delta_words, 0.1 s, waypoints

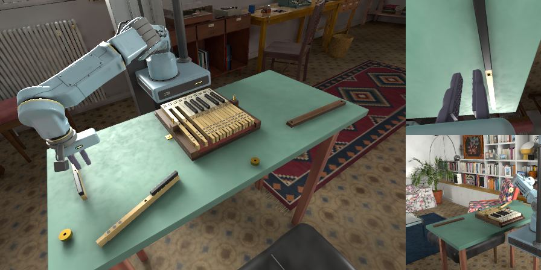R -391 423 419, 0 100 1, -82 1 -58, 16. Base. Camera 479, -5 63 78, 100 8 0

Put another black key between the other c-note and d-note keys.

R left 17 down 4 near 16 tipaway 0 B500500500
